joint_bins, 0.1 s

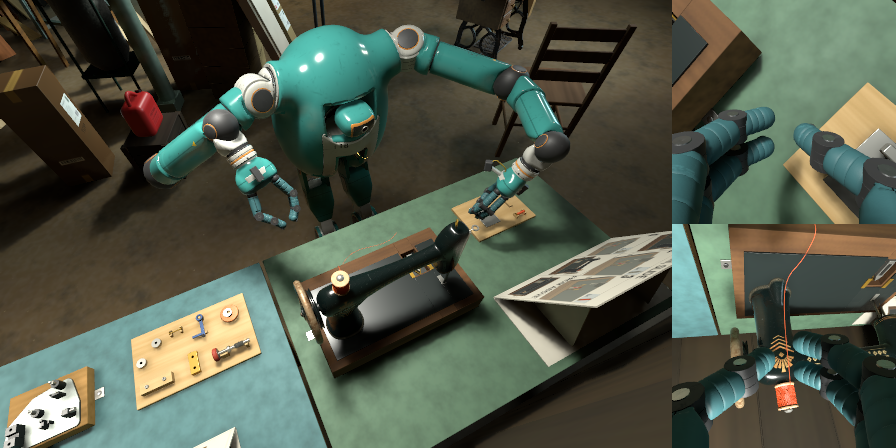R joints 26 73 21 134 79 -87 -51, 428 -312 268, 66 24 -71, -21 97 13, 12, tips 0 -15 145, 12 14 146, -12 14 146. L joints 75 58 -52 77 109 -88 -19, 521 192 111, -16 -48 -86, -65 71 -28, 13, tips 0 16 146, 12 -14 147, -12 -14 147. Torso joints 470. Base. Camera 908 -378 867, -56 21 -80, 43 90 -6

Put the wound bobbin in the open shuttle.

128 128 128 128 128 128 128 24 128 128 128 128 128 128 128 128 128 119 135 135 118 136 129 124 26 128 128 128 128 128 128 128 128 128 128 128 128 128
